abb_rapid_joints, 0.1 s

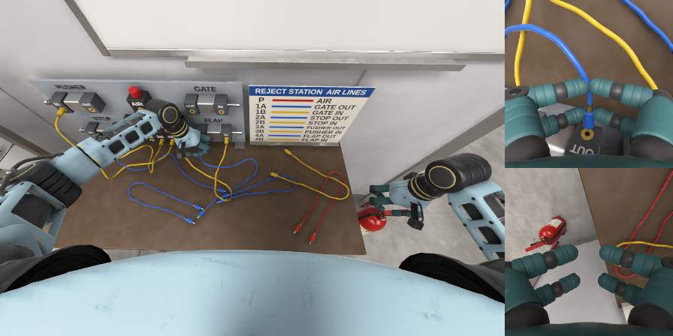R joints -38 51 25 131 55 -96 -55, 288 -386 131, 0 0 -100, 29 96 0, 20, tips 19 -18 109, 19 18 109, -19 18 109, -19 -18 109. L joints 46 43 -61 83 73 -73 -58, 500 200 71, 1 -28 -96, -2 96 -28, 0, tips 19 7 107, 19 -7 107, -19 -11 107, -19 12 107. Torso joints 834. Base. Head 1 62. Camera 117 1 675, 47 1 -88, 2 -100 0
T_ROB_R: MoveAbsJ [-38.1,50.8,25.3,130.8,55.1,-95.6,-55.4], vmax, fine, tool0;
T_ROB_R: g_MoveTo 19.6;
T_ROB_R: Set_thumb [18.6,-17.9,109.1];
T_ROB_R: Set_index [18.6,17.9,108.9];
T_ROB_R: Set_middle [-18.6,17.9,108.9];
T_ROB_R: Set_ring [-18.6,-17.8,109.0];
T_ROB_L: MoveAbsJ [45.6,43.3,-61.4,82.9,73.5,-72.7,-57.8], vmax, fine, tool0;
T_ROB_L: g_MoveTo 0.0;
T_ROB_L: Set_thumb [18.6,7.1,107.5];
T_ROB_L: Set_index [18.6,-7.4,106.7];
T_ROB_L: Set_middle [-18.6,-11.0,106.9];
T_ROB_L: Set_ring [-18.6,11.9,106.9];
Set_torso [834.3];
Set_base [0.0,0.0,0.0];
Set_head [1.3,61.8];

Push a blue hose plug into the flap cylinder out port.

T_ROB_R: g_MoveTo 20.4;
T_ROB_R: Set_thumb [18.6,-18.4,108.6];
T_ROB_R: Set_index [18.6,18.2,109.1];
T_ROB_R: Set_middle [-18.6,18.2,109.1];
T_ROB_R: Set_ring [-18.6,-18.3,109.1];
T_ROB_L: MoveAbsJ [46.6,41.8,-61.4,80.2,73.6,-73.1,-59.2], vmax, fine, tool0;
T_ROB_L: Set_thumb [18.1,-3.7,98.4];
T_ROB_L: Set_index [18.6,8.5,92.7];
T_ROB_L: Set_middle [-18.6,5.3,93.3];
T_ROB_L: Set_ring [-18.6,-4.9,93.3];
